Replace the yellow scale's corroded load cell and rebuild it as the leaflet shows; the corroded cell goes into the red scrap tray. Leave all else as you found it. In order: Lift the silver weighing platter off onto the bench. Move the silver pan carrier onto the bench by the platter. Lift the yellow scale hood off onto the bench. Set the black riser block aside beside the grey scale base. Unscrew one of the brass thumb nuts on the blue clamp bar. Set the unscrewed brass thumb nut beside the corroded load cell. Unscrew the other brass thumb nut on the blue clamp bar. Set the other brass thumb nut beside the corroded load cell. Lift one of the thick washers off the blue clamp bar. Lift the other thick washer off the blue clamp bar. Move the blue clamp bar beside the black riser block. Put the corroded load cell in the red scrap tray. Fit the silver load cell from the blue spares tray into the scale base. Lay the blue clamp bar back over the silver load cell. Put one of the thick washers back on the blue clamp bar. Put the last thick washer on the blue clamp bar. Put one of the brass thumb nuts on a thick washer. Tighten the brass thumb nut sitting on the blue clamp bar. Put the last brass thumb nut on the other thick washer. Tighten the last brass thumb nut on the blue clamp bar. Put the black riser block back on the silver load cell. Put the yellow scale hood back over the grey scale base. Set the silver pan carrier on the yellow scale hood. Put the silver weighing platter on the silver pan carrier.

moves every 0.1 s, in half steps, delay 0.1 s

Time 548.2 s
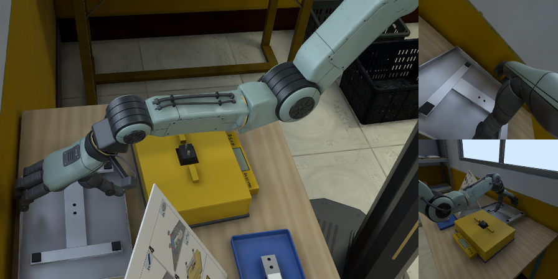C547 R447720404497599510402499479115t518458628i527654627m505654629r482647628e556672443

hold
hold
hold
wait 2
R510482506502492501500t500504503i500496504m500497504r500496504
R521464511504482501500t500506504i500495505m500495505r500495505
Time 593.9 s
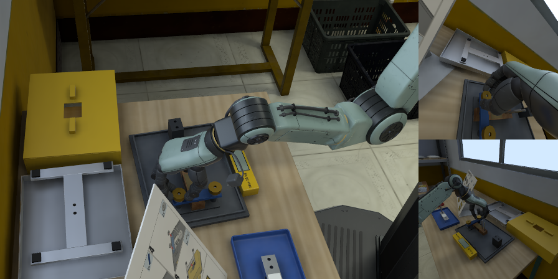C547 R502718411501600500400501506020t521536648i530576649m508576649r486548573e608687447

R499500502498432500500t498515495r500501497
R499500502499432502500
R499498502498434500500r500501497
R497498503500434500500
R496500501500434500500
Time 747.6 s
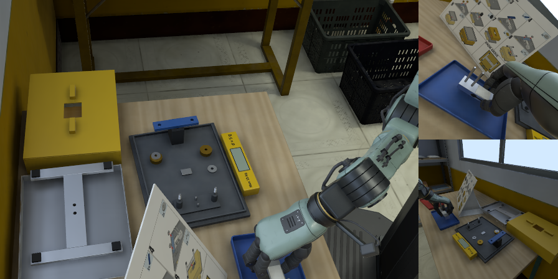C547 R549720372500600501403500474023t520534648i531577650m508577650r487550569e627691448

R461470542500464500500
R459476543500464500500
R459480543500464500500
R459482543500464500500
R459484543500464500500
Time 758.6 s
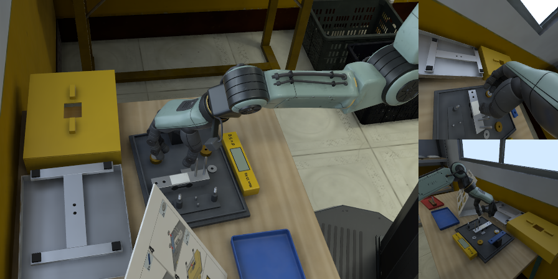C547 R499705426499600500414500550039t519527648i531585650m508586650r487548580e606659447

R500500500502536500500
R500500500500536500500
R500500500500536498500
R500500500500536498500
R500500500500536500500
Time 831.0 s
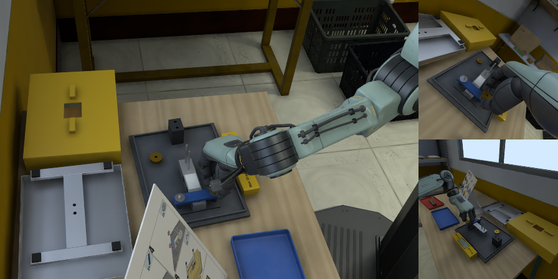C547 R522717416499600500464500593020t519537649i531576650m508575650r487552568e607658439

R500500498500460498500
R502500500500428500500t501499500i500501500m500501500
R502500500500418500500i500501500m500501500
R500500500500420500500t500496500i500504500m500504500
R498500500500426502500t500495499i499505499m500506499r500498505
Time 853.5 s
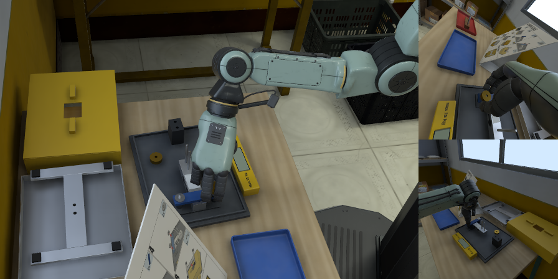C547 R521717417499600500491500400032t519531649i531582650m509582650r487549579e605660456

R498500500501412498500t500502500m500498500
R498500500501410498500t500505500i500496501m500495500
R500498498501412498500t500506500m500494500
R500498498501430498500t500505500i500495500m500494500
R500498500502460500500t500501499m500499499
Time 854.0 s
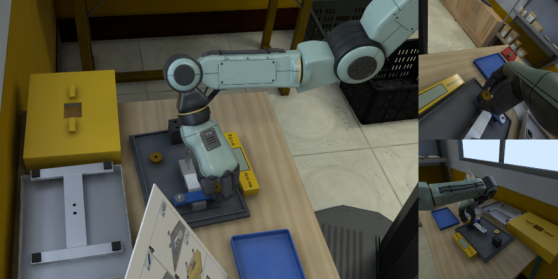C547 R521718416500600499565499424023t520535649i531579651m509577651r487549579e581648450

R502498501502502500500t500507498i499494498m499497498r500500499
R503498503501552498500t501513496i499492497m499495497r500500496
R501500504502582500500t502518495i499490497m499492497
R502500501500588500500r500500496
R502498501500590500500r500500497
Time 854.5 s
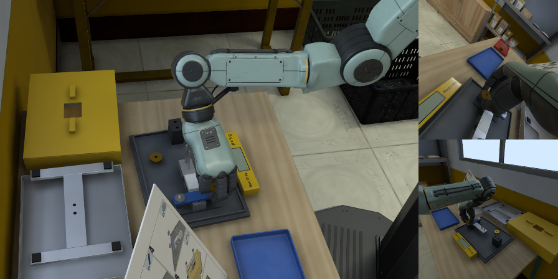C547 R521718417500600500524500403020t518537648i531577650m508575649r487549575e594655454

R502498501500588500500r500500497
R502498500500584502500r500501497
R504498499499580502500t504516495m500494498r500501497
R502498500499572502500
R502498500500566500500r500501497
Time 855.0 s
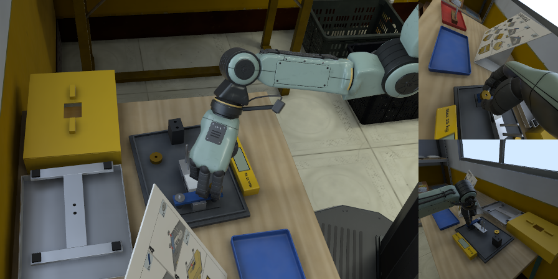C547 R521718417500600500449500414019t518537648i531577650m508575649r487550571e617663456

R501498498500564500500
R501498498500558502500
R501498498500554502500r500501498
R501498498500554502500
R501498496500554502500
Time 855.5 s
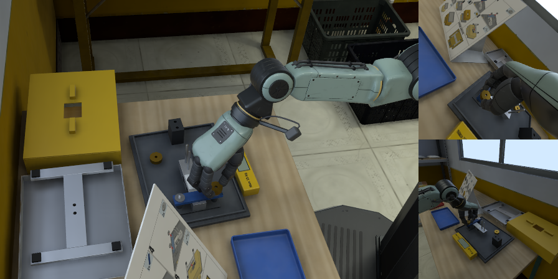C547 R522718417501600500411501454019t519537648i531577650m508575649r487551567e629664457

R499498496500552502500
R499498496500552502500
R499498496500552502500
R499498496500552500500
R499498496500554500500
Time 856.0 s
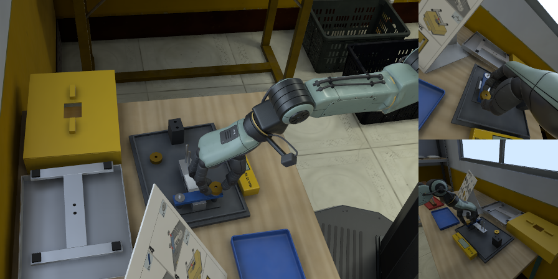C547 R522718417500600500400500502019t518537648i531577650m508575649r487551567e631664456

R497498497500556500500
R497498497500558500500
R497498495502562500500t505517495i498491497m500495498
R497498495502568500500
R497498497500574500500
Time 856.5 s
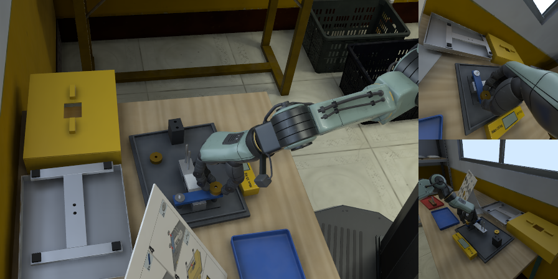C547 R522718417500600499418501557019t519537648i531576650m508574649r487551567e622663450

R495498497500578500500
R495498497502584500500
R495496497502570500500t502509498i499495499m500498499
R493496498502540500500t500501500i500500501m500500501
R494498499502498500500t500499500i500501500m500501500
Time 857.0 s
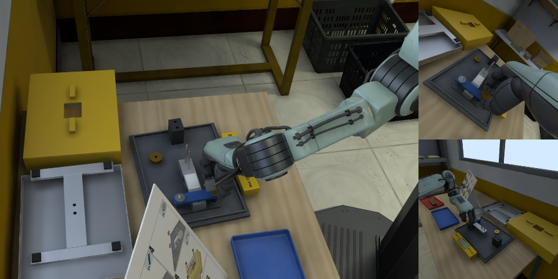C547 R522718416500600500467500594021t517536648i530577650m508575649r487551567e607658438

R496498501500452500500
R500498500500424500500t502500499i500502499m500500499
R500498502500420502500t502500500i500502500m500501500
R500500502499422502500t501497500i500504500m500504500
R500500500499426502500i500502500m500504500
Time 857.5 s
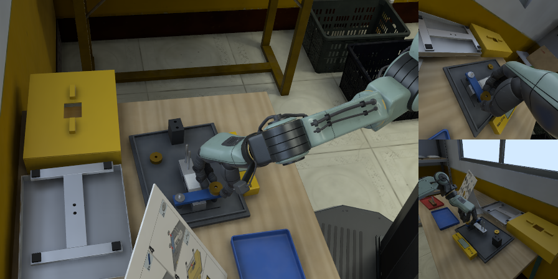C547 R522717416501600500418501557026t519533648i531580650m508577649r487551567e621663449

R500500500499434502500t500497500
R500500502499440502500t500499500m500501500
R500500502499442502500m500501500r500498505
R500500502498446500500i500501500r500498506
R500500500500448500500r500499506
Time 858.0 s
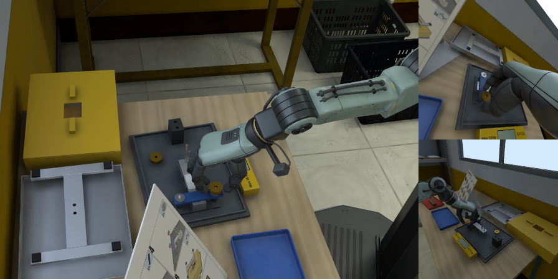C547 R522717417500600500400500501031t519531648i531581650m508581649r487550571e630664456

R500500500500450502500r500499507
R498500500498450500500r500499506
R499500502498448500500m500501500r500499505
R500500502498448500500
R500500500500448500500
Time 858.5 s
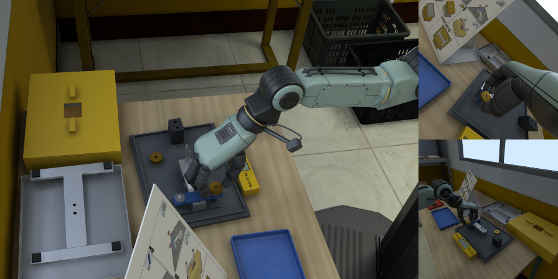C547 R522717417500600500412500453032t519531648i531582650m508582649r487548579e630664457

R498500500500448500500
R498500500500444498500
R500500500500440498500
R498500500500438500500
R499500502500434500500
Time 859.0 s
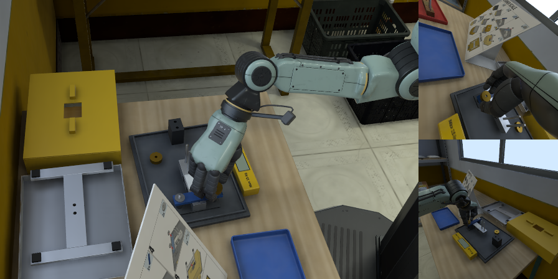C547 R522718417499600500450499413032t519531648i531582650m508582649r487548579e618663457

R498500500500428498500
R500500500501422498500
R498500500501416498500
R498500500501412498500
R498500500501412498500t500504500i500497500m500497500
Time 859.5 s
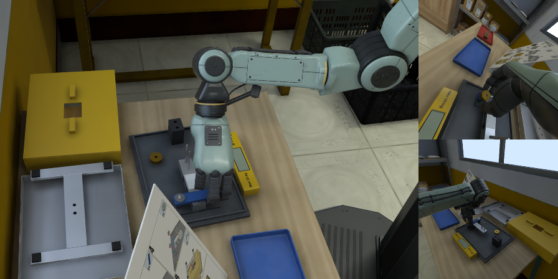C547 R521718417499600499525500403032t519531648i531582650m508582649r487548579e595655455

R500498498501412498500i500496500
R501498498501428498500t500504500m500496500
R500498500501458498500t500504500i500501500m500496500
R500498502502484500500i500501500
R500498502502496500500t500500501m500496500
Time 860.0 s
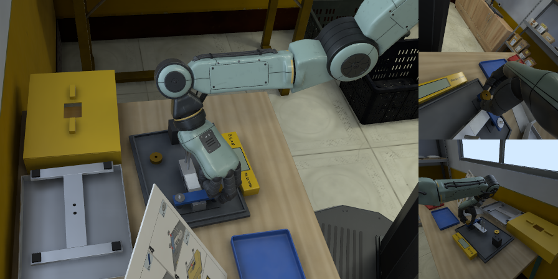C547 R521717416500600499570500429023t519536649i531581650m508577649r487548579e580647449

Rt500503499i500496499m500499499r500500499
Rt501508498i499494499m500497499r500500497
Rt501509497r500500496
R500500500500520500500t501510497i499495499m500496498
R500500502500556500500t501511497i499493499m500495498r500500497
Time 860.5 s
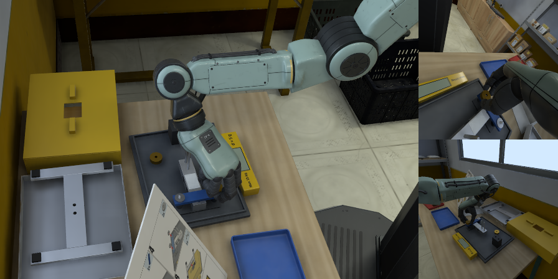C547 R521718417500600500566500425021t519537648i531579650m508576649r487548576e581648450

R502500501500582500500r500500497
R502500501500588502500t502512497i499492498m500495498r500500497
R500500500500590502500t504514496i499492498m500493498r500501497
R500500500498586500500t505516496r500501497
R502500500499582502500r500501497
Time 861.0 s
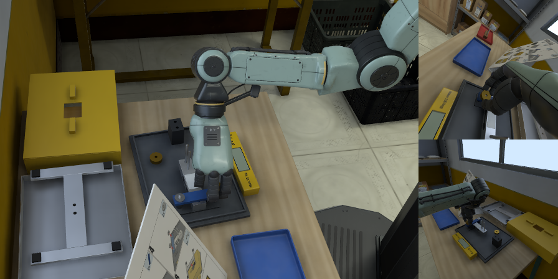C547 R521718417501600500491500400019t517538648i531577650m508575649r487549571e604659456

R502500500500580502500r500501497
R502500500500572502500
R502500500500564502500
R503500497500562502500t509515496i498492498r500502499
R503500497500560502500
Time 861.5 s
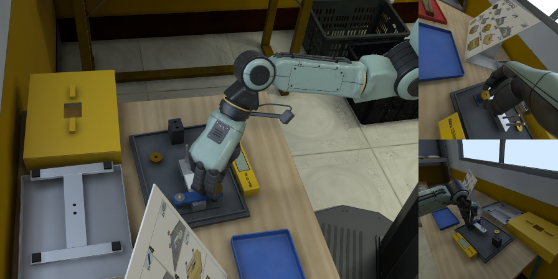C547 R521718417501600500430500428017t514539648i531577650m508573649r487551568e623664457

R501500498500556502500t512515496
R501500496500554502500
R501500496500552500500
R501500496500552500500t513515495i498491497
R501498496500554502500
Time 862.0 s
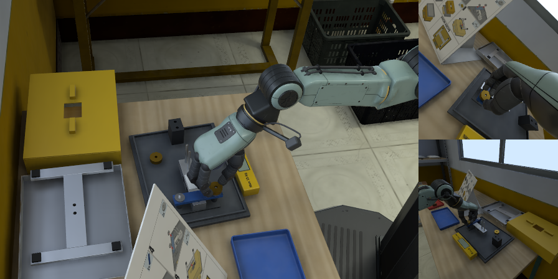C547 R522718418500600500404500471016t513539648i531578650m508572648r487552567e631664457

R501498494500554502500t515515496m500498499
R502498489500552500500
R501498487500554500500
R499498488502558500500
R496498491502560500500
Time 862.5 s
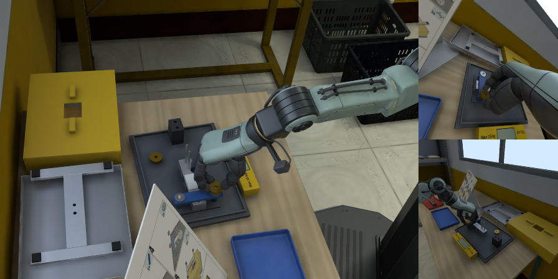C547 R523718417500600499403500523017t516539648i531578650m508572648r487552567e629664455

R496498493500560500500t511513496i498491497
R496498493500546500500t506506499i499497499m500499500
R494498493502526500500t502500500i500501500
R495498495502512500500t503500500m500501500
Rt504500500i500501500
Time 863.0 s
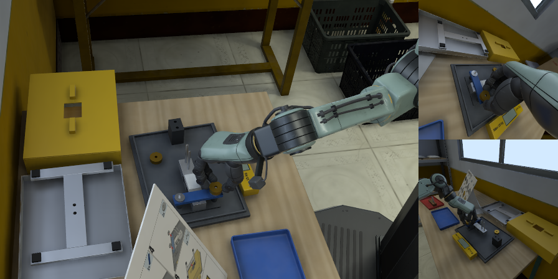C547 R522718417500600500416500555020t512537648i531578650m508573649r487552567e623663450

Rt504500500i500501500
Rt504499500i500503500m500502500
R497500497t504498500i500504500m500505500
Ri500503500
Rt502499499i499500500m500504499
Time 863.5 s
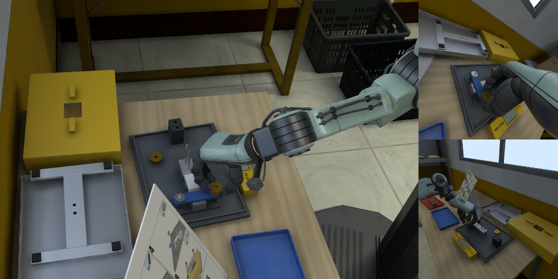C547 R522717416500600500417500555028t517533648i531582650m508578648r487552567e622663450

Rt500499500i500499500m500501500
Rt499500500m500499500
Rt500499500m500500501r500499502
Rt501499500m500501501r500497507
Rt502498501i499500500m500502501r500497508
R500492500t502497501i499502500m500504501r500498508
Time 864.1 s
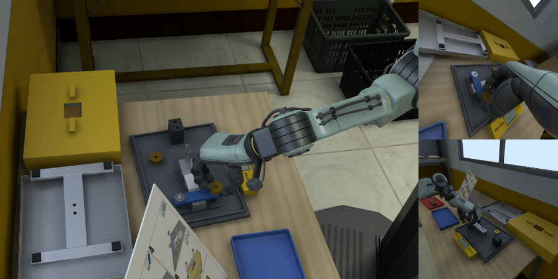C547 R522718416500600500417500555030t518531648i531581650m508580649r487549573e622663450

R500470500r500499505
R499452502r500500504
R493450506500494500500
R484456512500488500500
R471462524500478500500
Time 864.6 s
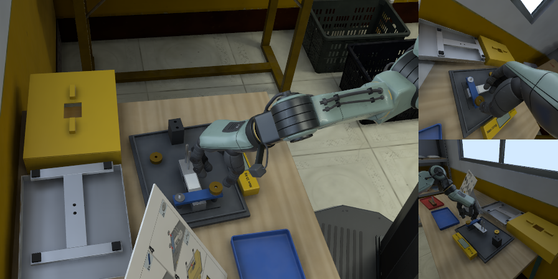C547 R520707418500600500414500551035t519529649i530583650m508583650r487549580e621663450

R460466532500468500500
R457474535500466500500
R457484535500466500500
R457490535500466500500
R457494535500466502500
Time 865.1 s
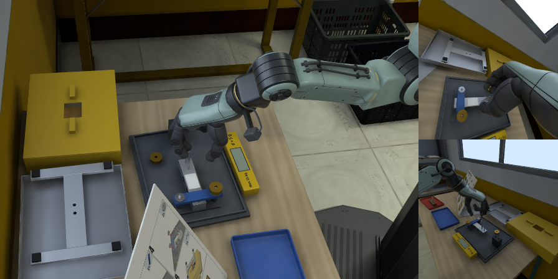C547 R508700427501600500402501521035t519529649i530583650m508583650r487549580e618663452

R457500535500466502500
R455506536500464500500
R455510536498466500500
R457518535499466502500
R457528535500466502500
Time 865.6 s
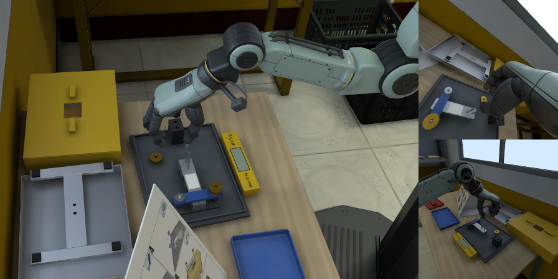C547 R496703437500600500401500487035t519529649i530583650m508583650r487549580e609661456

R459540535500468502500
R466556529500472500500
R474566521500478500500
R484560512500488502500
R495546505500496502500
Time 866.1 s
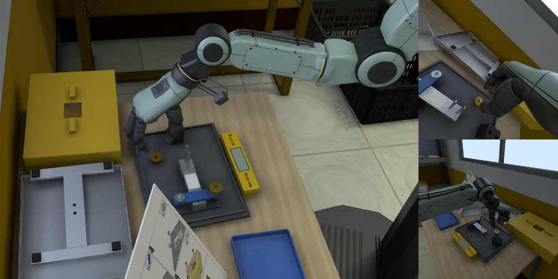C547 R487717444501600500407501464035t519529649i530583650m508583650r487549580e600658459

R502522500
R502506500
hold
hold
R501500498
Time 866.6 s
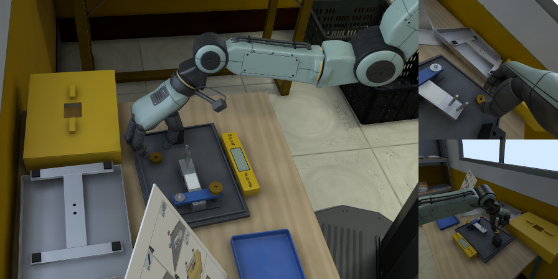C547 R487720444500600500407500464035t519529649i530583650m508583650r487549580e599658459

R505500497500498500500 B501500499
R507500496 B503500498
R509500496 B505500497
R513500493 B507500496
R518502489 B509500495
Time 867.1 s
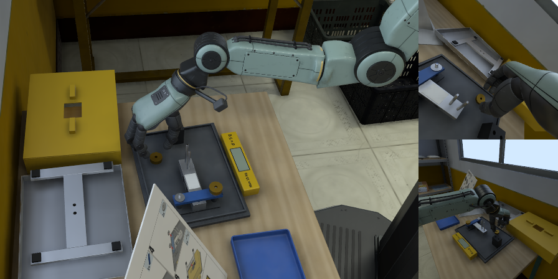C547 R487720445500600500407500464035t519529649i530583650m508583650r487549580e600658460

R521500487500498500500 B511500495
R523500484 B512500494
R525500484 B513500493
R528502481500498498500 B514500492
R530500478500496498500 B515500492
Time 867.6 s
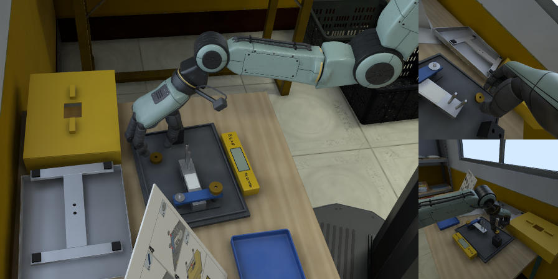C547 R487720446500600500406500465035t519529649i530583650m508583650r487549580e600661461

R532502478500496500500 B515500492
R531500476 B516500492
R531500476500496500500 B516500492
R529500476 B515500491
R529500476498498499500 B514500492
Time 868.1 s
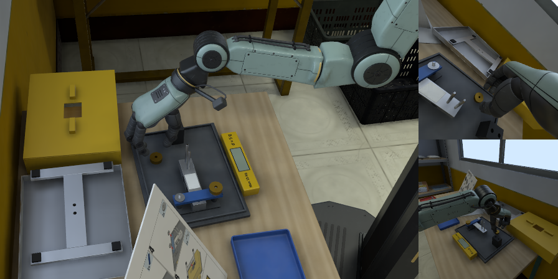C547 R487720446500600501406500465035t519529649i530583650m508583650r487549580e600663464

R529500476498496499500 B514500492
R527500477500496500500 B513500493
R522500478 B512500494
R520500481500498500500 B510500495
R517500484500496500500 B509500495
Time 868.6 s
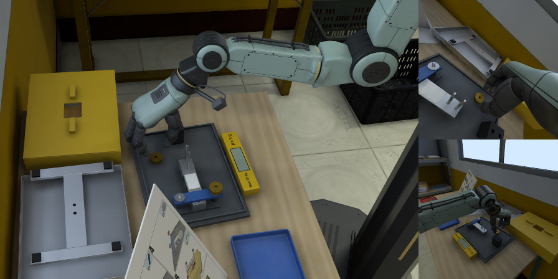C547 R487720446500600500406500465035t519529649i530583650m508583650r487549580e600664466

R515500486 B507500496
R512500489 B505500497
R508500492500498500500 B503500498
R504498493
R501498494
